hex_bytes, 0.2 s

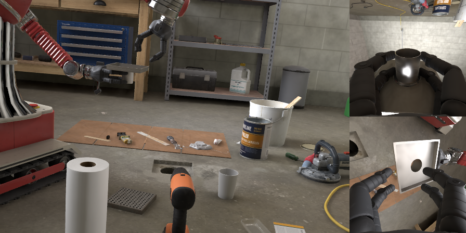R -109 97 1536, -48 88 9, -86 -48 17, 57, tips 19 -36 147, 18 36 147, -18 35 146, -18 -35 146. L -185 200 1552, 98 1 -19, 19 1 98, 41, tips 18 28 146, 18 -29 146, -18 -29 146, -18 28 146. Camera 549, 2 22 98, 100 -9 0

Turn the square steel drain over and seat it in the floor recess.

8008008008008008008DE8008008008008008008008008008008008007F17FC803800800800CA8800800800800800800800800800800800800
